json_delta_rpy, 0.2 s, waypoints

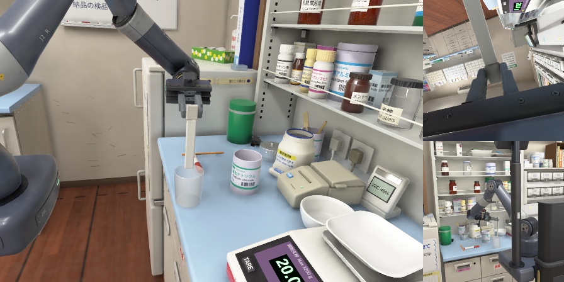R 483 37 246, -10 -96 -26, 99 -10 0, 25. Camera 355 -556 425, 27 89 -38, 96 -26 6

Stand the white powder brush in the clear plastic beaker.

{"arm": {"position": {"x": 0.0, "y": -2.0, "z": -12.6}, "grip": 0.00}}
